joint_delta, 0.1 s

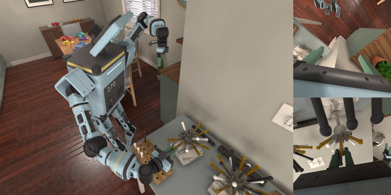R joints 46 32 -20 59 122 -67 -88, 597 -256 993, 41 91 -9, -91 41 0, 16. L joints -12 128 40 120 126 -82 48, 340 291 1217, 0 0 -100, 0 100 0, 110. Torso joints 508. Base. Camera 678 -714 1742, -34 69 -64, 92 39 -6

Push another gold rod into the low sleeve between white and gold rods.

R502495499497497503498484 B500500500
